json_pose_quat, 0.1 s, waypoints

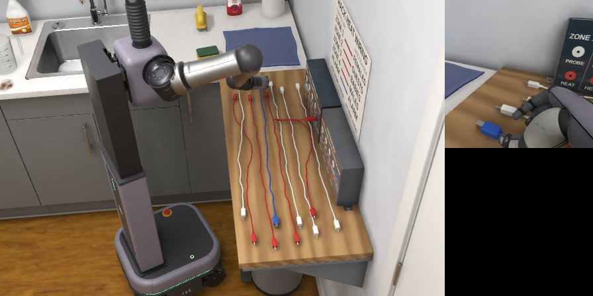R 493 -20 41, 31 64 -71, 90 -44 -1, 13, tips 12 22 104, 13 58 105, 6 37 62, -9 34 55. Base. Camera -377 -1566 1328, 30 67 -68, 89 -45 -5
{"arm": {"position": [0.493, -0.020, 0.041], "rotation": [0.204, -0.785, -0.488, -0.323], "gripper": 0.013, "thumb": [0.012, 0.022, 0.104], "index": [0.013, 0.058, 0.105], "middle": [0.006, 0.037, 0.062], "ring": [-0.009, 0.034, 0.055]}, "base": [0.000, 0.000, 0.000]}

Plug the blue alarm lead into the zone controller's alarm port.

{"arm": {"position": [0.506, 0.004, 0.015], "rotation": [0.202, -0.785, -0.487, -0.325], "gripper": 0.006, "thumb": [0.013, 0.026, 0.104], "index": [0.013, 0.054, 0.105], "middle": [0.005, 0.037, 0.062], "ring": [-0.009, 0.034, 0.054]}, "base": [0.001, 0.000, 0.001]}
